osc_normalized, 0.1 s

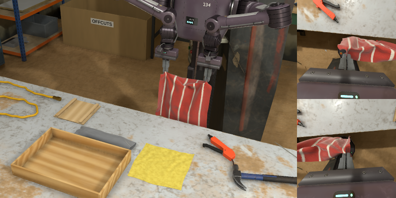R 284 -108 251, 0 0 -100, 1 -100 0, 2. L 282 110 252, 0 0 -100, 1 -100 0, 3. Base. Camera 1888 413 1114, -80 -30 -53, -37 93 3

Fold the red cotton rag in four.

[0.001, 0.000, -0.050, 0.000, 0.000, 0.000, 0.93, 0.000, -0.001, -0.052, 0.000, 0.000, 0.000, 0.92, 0.000, 0.000, 0.000]
